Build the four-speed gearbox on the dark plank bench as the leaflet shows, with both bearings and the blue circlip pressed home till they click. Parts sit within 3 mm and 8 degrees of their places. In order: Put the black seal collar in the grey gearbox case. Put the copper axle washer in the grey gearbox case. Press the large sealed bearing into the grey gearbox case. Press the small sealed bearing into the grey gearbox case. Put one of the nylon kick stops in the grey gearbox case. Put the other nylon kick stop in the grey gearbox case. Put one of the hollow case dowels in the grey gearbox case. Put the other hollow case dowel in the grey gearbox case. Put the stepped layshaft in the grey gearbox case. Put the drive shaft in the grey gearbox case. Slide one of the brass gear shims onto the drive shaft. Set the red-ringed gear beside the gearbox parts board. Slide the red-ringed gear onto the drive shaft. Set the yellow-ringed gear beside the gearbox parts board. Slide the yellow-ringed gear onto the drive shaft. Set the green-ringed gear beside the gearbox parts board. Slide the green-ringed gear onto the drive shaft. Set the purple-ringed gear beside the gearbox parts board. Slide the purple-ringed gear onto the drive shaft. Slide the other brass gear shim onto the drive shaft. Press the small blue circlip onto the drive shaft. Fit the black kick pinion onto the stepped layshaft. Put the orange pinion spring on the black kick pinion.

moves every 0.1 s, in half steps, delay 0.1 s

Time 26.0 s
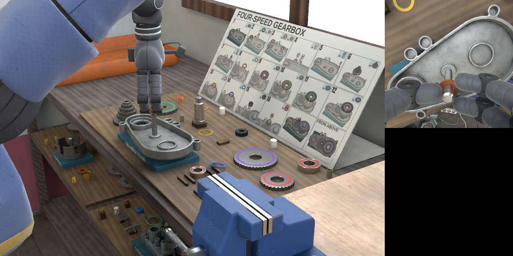C524 R473618553501600501497501400013t500480659i515516660m485516660e528481474

Re499496494
R498498501i500497498
hold
hold
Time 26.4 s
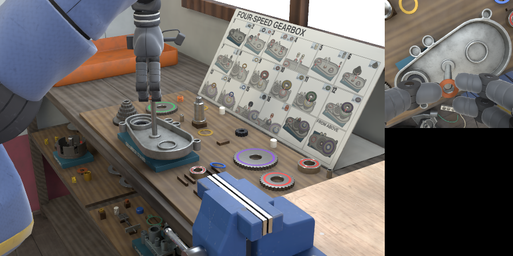C524 R473613553501600500497500400013t500480659i515516660m485516660e527478472

hold
R496500499
R498504500
R498510500
R498518500
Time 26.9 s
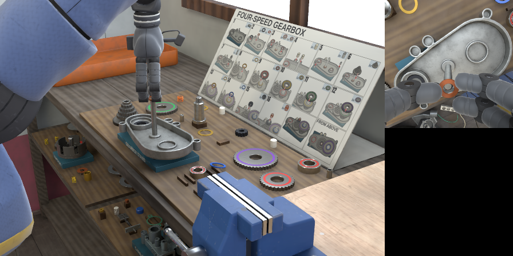C524 R473614553501600500497500400013t500480659i515516660m485516660e527479473

R496540499
R496564499e517538531
R499576498e519546535
R498576500e521548534
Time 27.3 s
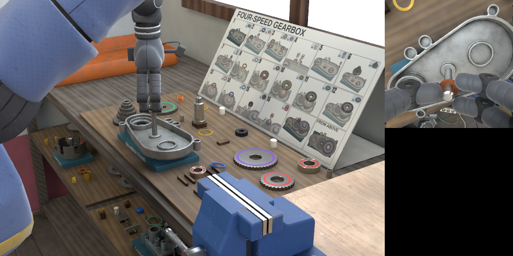C524 R473622554500600500497500400013t500480659i515516660m485516660e529484477

R496566499e518544529
R497552497e513536524
R497528497e510522511
Re508510502
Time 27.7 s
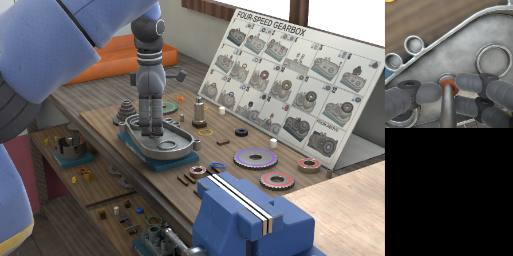C524 R473637553500600500497500400013t500480659i515516660m485515660e531492484

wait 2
Rt500503499i500498499
Rt500501500i500499500
Rt500499500i500501500m500501500
Rt500498500i500502500m500503500
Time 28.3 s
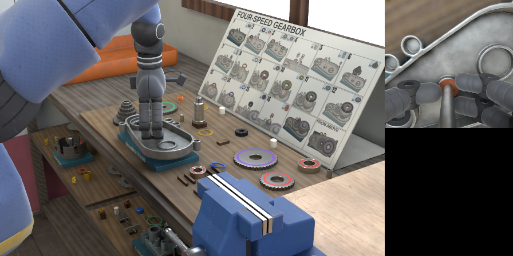C524 R473638554500600500497500400013t500480658i515516660m485515660e532493484

Rt500496500i500504500m500504500
Rt500495500i500506500m500505500
R498500501t500488502i500511500m500511500
Rt500487502
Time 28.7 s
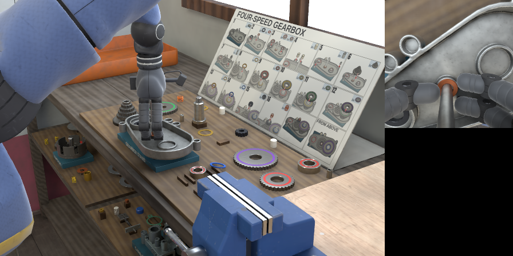C524 R473638553500600500497500400019t500477657i515519660m485519660e532493484

Rt500490501
Rt500499500
Rt500503499
Rt500504500
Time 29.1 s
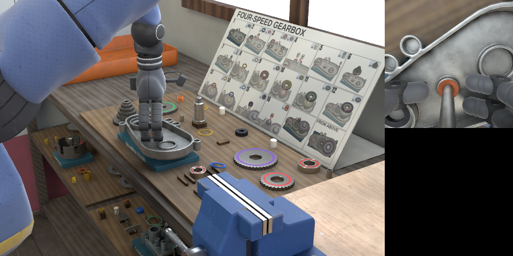C524 R473638554501600500497500400040t500466659i515528660m485528660e532493485

hold
hold
R499492498
R507470496
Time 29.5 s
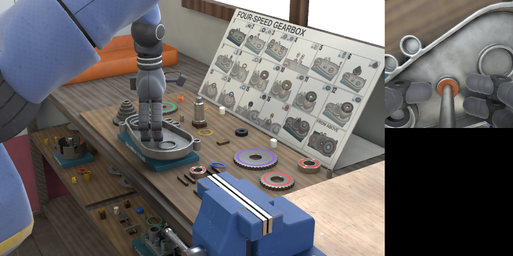C524 R473638553501600500497500400036t500470659i515528660m485528660e532493485

R523448491500502500500
R561448477500504500500e521480419
R599464463500508500500e534494397
R621482456500510500500e542510391
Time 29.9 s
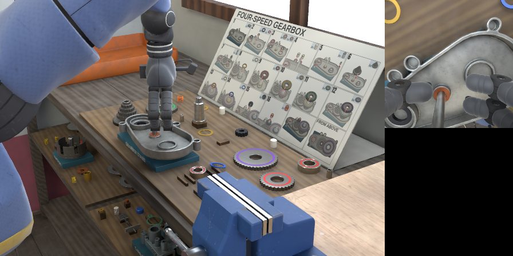C524 R483629550500600500495500400036t500470659i515528660m485528660e534489475

R628496454500510500500e541520397
R628502454498510500500e536526406
R625502455499512498500e529524412
R625500455499512498500e523524417
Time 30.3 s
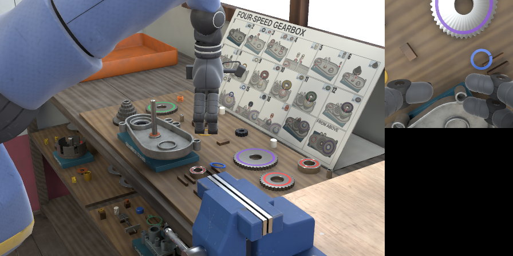C524 R510629541499600500487500401036t500470659i515528660m485528660e542492452

R626502453499512498500e525534418
R623502455499512498500e540570415
R622502454499512496500e546590418
R624504453499510496500e530570431
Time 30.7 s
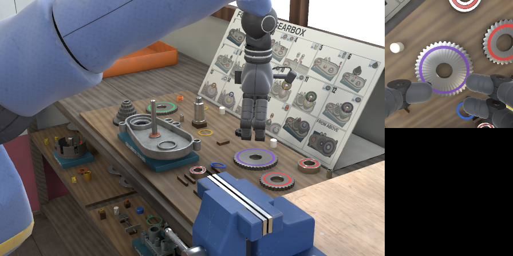C524 R536630531499600500479500402036t500470659i515528660m485528660e548501433

R622506454499510498500e514540448
R601522464499508498500e512536466
R573536476499506496500e520556478
R540532487e517550488
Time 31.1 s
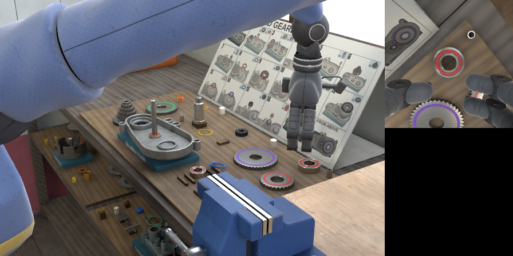C524 R560634522499600500472500404036t500470659i515528660m485528660e553512420

hold
hold
hold
hold
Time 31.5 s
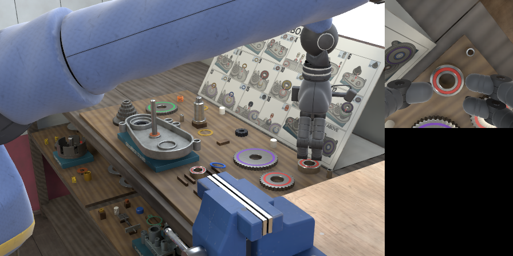C524 R564637521500600500472500404036t500470659i515528660m485528660e555518419

hold
R500498502
R497498503
hold
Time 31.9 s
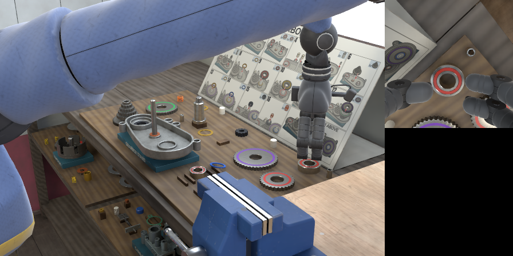C524 R564637522500600500472500404036t500470659i515528660m485528660e555518419

hold
R498496500
R498498500t500496500i500504501m500504501
R498510501t500491505i500510506m500510506
R495526503
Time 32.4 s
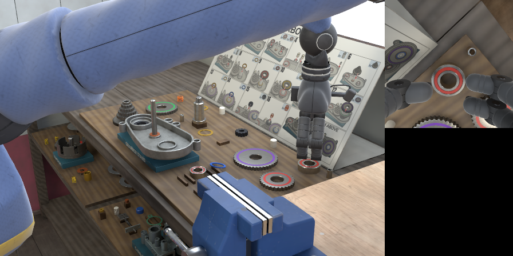C524 R564637522500600500472500404039t500468659i515530660m485530660e555518420

R495534503
R496534501
R498520500
hold
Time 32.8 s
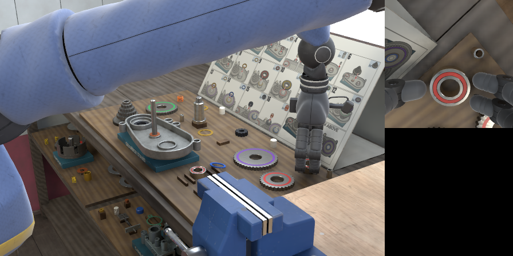C524 R563645522500600499472500404054t500461664i515538666m485538666e556521422

hold
R496496499
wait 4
Rt500506495i500495495m500495495
hold
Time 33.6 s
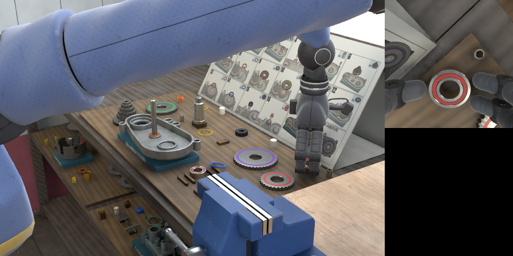C524 R563645522500600500472500404055t500461664i515538666m485538666e556522421

Rm500496495
Rt500500499i500497498m500497498
Rt500495503i500496499m500495499
Rt500495504i500494500m500495500
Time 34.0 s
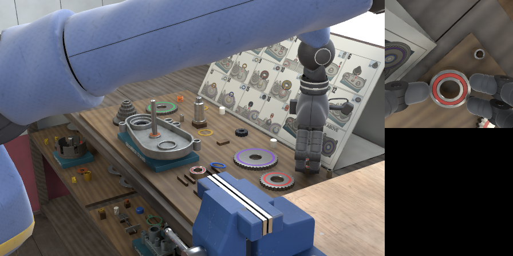C524 R563645522500600500472500404044t500466659i515533661m485533660e556522421

Ri500495500m500495500
Ri500501500m500495500
Rt500506496i500498499m500498499
hold
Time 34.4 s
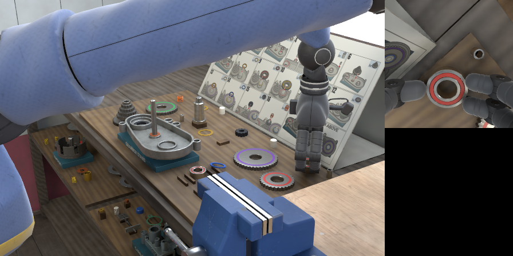C524 R563645522500600500472500404045t500461663i515529660m485527660e556522421

R496486499t500507495i500496499m500498499
R492462500m500496498
R475436511500502500500i500496498m500495498e492472498
R447420525t500504498i500495498e489460514
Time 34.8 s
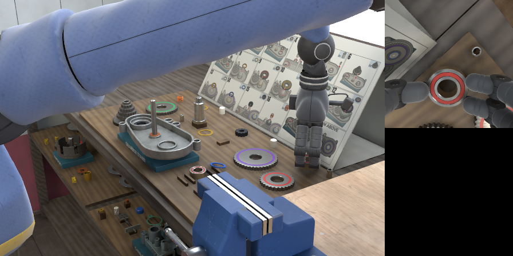C524 R562640522500600500472500404041t500465659i515528660m485528660e556521421

R419420541500502500500t500505498m500494498e487458530
R398436550500504500500t500506498i500495498e487462546
R389452554e488466559
R384462555500504502500e488470569
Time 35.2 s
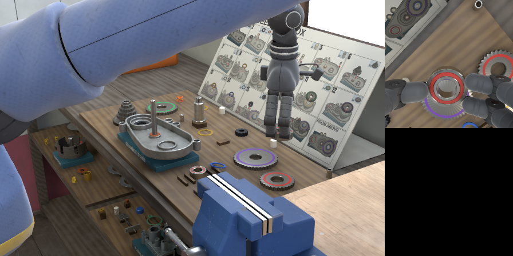C524 R545626531501600501469501405041t500464659i515528660m485527660e553511426

R382464557500504502500t500508497i500494497m500493497e485470573
R380466556500504502500e482470578
R380466558500504502500e479470579
R380466558500506502500t500509497i500493497m500492497e477472583
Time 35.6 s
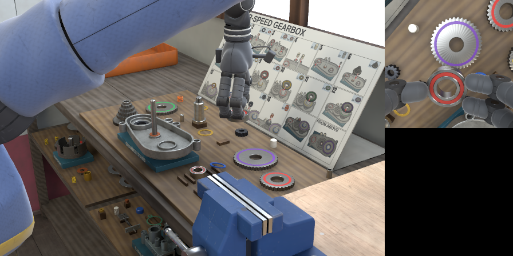C524 R521619543501600500466500406041t500464660i515528660m485527660e549503441

R380466556e472472584
R382466557501504502500t500510496i500492496m500492496e468472583
R380466558501504502500e465474586
R380470558500504502500e461476589
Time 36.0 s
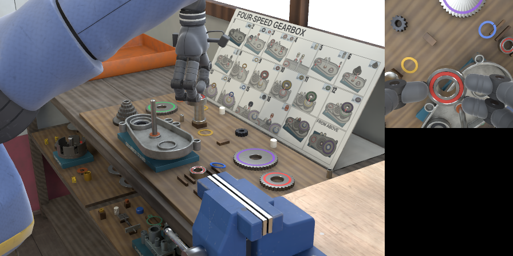C524 R496612554501600500463500407041t500464660i515527659m485527660e542496460

R380480558500504502500t500512496i500491496m500491496e457484595
R380496558500504502500e456494599
R394526551502504500500e465514597
R422568537t500513495i500490496m500490496e482540586
